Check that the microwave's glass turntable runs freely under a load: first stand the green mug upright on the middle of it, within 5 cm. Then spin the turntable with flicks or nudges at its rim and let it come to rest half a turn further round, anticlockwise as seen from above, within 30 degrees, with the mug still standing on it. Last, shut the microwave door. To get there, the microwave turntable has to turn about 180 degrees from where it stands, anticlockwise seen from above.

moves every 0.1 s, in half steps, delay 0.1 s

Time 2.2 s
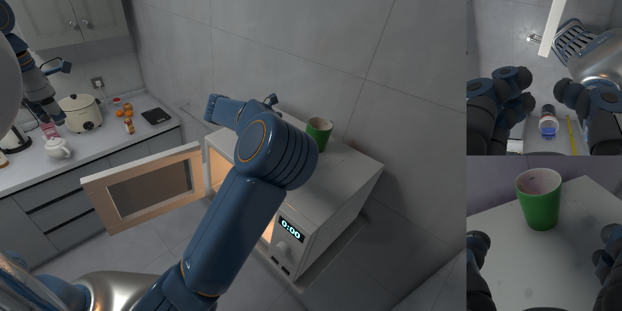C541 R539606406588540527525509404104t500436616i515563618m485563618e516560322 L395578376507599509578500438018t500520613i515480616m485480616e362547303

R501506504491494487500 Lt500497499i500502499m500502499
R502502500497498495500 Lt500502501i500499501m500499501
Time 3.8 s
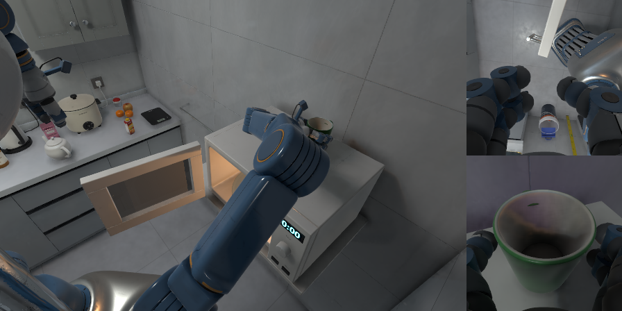C541 R567615416590534528530500404091t500443617i515556618m485556618e525569328 L395578376507599509578500438023t500524616i515478617m485478617e362547303

Rt500504500i500496500m500496500
Rt500504500i500495500m500495500
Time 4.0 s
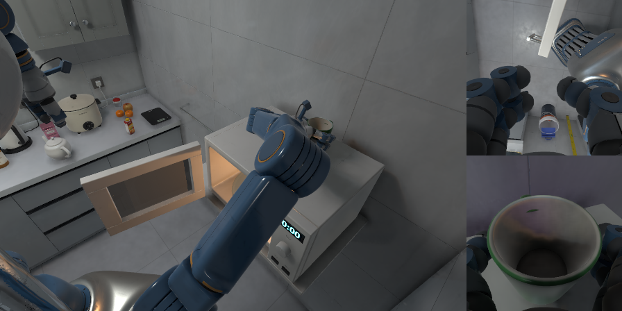C541 R569615416590534528530500404087t500445616i515554617m485554617e525570329 L395578376507599509578500438023t500524616i515478617m485478617e362547303

Rt500504500i500495500m500495500
Rt500504500i500495500m500495500
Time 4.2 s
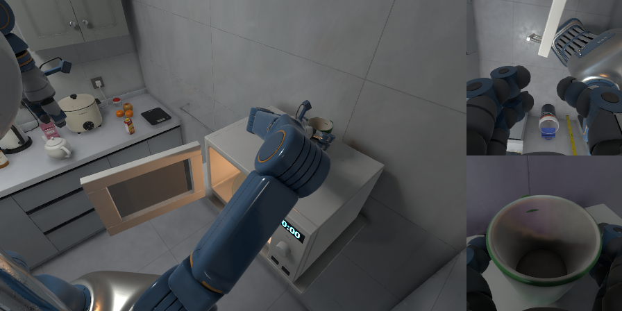C541 R569615416590534528530500405082t500447616i515552617m485552617e525570329 L395578376507599509578500438023t500524616i515478617m485478617e362547303

Rt500504500i500495500m500495500
Rt500504500i500495500m500495500
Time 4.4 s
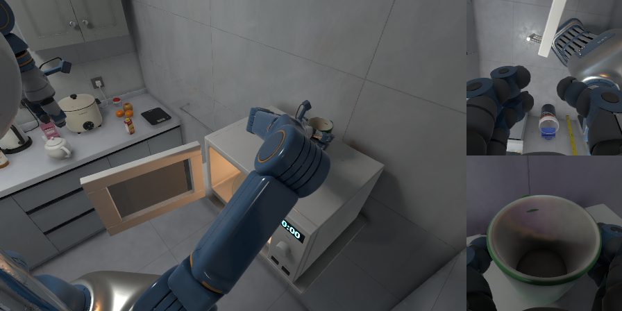C541 R569615416590534528530500405077t500449616i515549617m485549617e525570329 L395578376507599509578500438023t500524616i515478617m485478617e362547303

Rt500499500i500495500m500495500
R500494500t500501500i500499500m500499500
